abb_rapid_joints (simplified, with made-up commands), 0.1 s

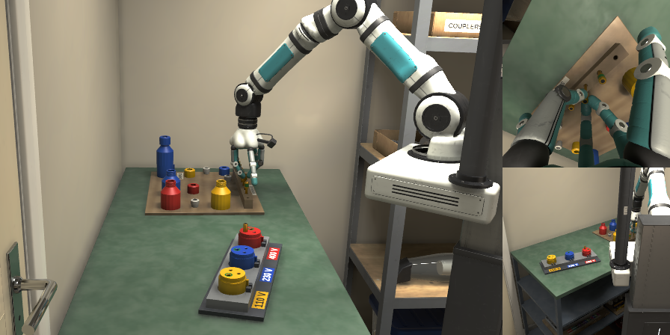R joints 0 40 95 0 45 -29, 635 2 89, 0 0 -100, 87 49 0, 4, tips 0 -10 145, 103 -34 137, 5 7 146, -7 9 146, -103 -33 137. Torso joints 728. Base. Camera -265 1391 581, 51 -81 -27, -84 -55 4
MoveAbsJ [-0.2,40.3,94.5,-0.2,44.9,-29.3], v10, fine, tool0;
g_MoveTo 4.3;
Set_thumb [0.0,-10.4,145.2];
Set_index [103.5,-33.7,136.8];
Set_middle [5.1,7.3,145.7];
Set_ring [-6.7,8.8,145.6];
Set_little [-103.3,-33.5,137.2];
Set_torso [728.1];
Set_base [0.0,0.0,0.0];

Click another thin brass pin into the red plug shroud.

MoveAbsJ [-0.4,36.6,94.8,-0.2,48.3,-31.6], v200, fine, tool0;
g_MoveTo 12.2;
Set_thumb [0.0,15.0,125.6];
Set_index [97.5,-31.7,140.8];
Set_middle [-7.8,-11.7,129.1];
Set_ring [7.3,-10.2,128.6];
Set_little [-97.3,-31.5,141.2];
Set_base [-0.1,0.0,0.0];
